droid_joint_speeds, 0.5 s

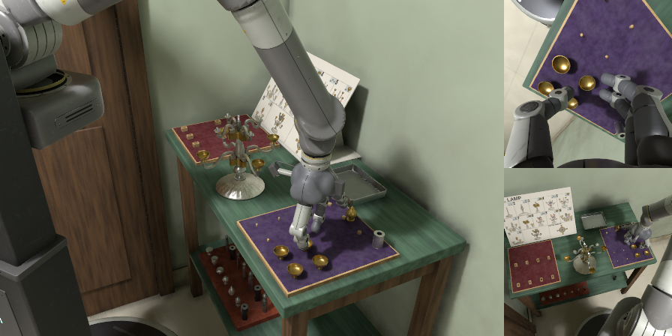R joints 82 59 16 95 -37 35 -53, 257 -529 68, 0 0 -100, 100 -8 0, 45, tips 0 -37 176, 30 31 178, 0 31 178, -30 124 158. Torso joints 915. Base. Camera -516 -772 712, 77 38 -51, 44 -90 -1

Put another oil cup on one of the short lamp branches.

[-0.01, 0.04, -0.01, -0.02, 0.00, -0.03, 0.01, 0.71, 0.000, 0.000, 0.000, 0.000, 0.002, 0.000, 0.000, 0.002, 0.000, 0.000, 0.000, 0.000, 0.000, 0.000, 0.000, 0.000]
